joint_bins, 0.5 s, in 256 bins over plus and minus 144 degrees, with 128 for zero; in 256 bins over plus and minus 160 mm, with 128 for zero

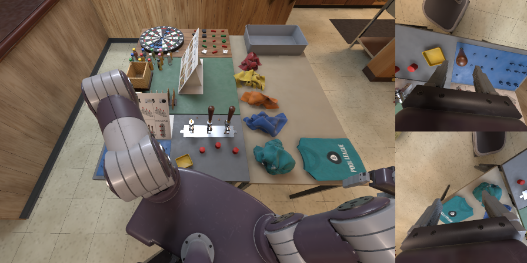R joints 43 22 2 115 0 41 -43, 322 -433 360, 0 0 -100, 0 100 0, 94. L joints 52 -13 81 112 25 0 -53, 160 315 175, 0 0 -100, -41 91 0, 60. Torso joints 919. Base. Head 25 60. Camera 1 27 922, 45 21 -87, 42 -91 0

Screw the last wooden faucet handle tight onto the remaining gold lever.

128 128 128 128 128 128 128 255 128 127 137 120 128 128 128 136 128 128 128 128 128 128
